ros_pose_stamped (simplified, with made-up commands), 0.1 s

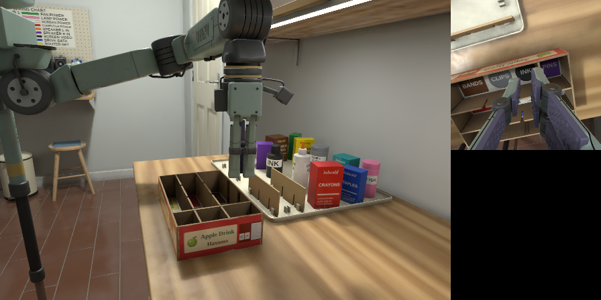R 655 -369 920, 1 0 -100, -19 -98 0, 13. Base. Camera 495 -831 1082, 26 93 -26, 96 -27 2
pose: {position: {x: 0.6554, y: -0.3690, z: 0.9201}, orientation: {x: 0.996, y: -0.094, z: 0.004, w: 0.001}}
gripper: {position: 0.0130}
base: {forward: 0.0000, left: 0.0000, turn_left: 0.000}

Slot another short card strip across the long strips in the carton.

pose: {position: {x: 0.6644, y: -0.3546, z: 0.9166}, orientation: {x: 0.984, y: -0.177, z: 0.005, w: 0.000}}
base: {forward: -0.0001, left: 0.0000, turn_left: 0.000}
